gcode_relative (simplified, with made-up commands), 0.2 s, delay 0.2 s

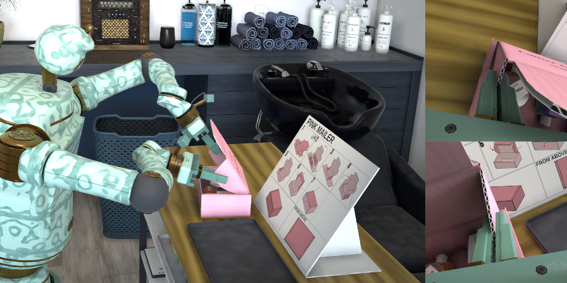R 582 -19 112, 97 -3 -24, -4 -100 -6, 2. L 563 166 130, 64 6 -76, 15 -99 5, 2. Base. Camera 525 -1578 741, 1 95 -32, 100 0 4

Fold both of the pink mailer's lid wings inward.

T1 G91 G1 X0.0 Y0.8 Z-0.5 A-0.3 B-0.2 C-0.2 S0.0
T2 G91 G1 X-0.5 Y0.1 Z0.3 A-0.1 B-0.1 C-0.1 S0.2
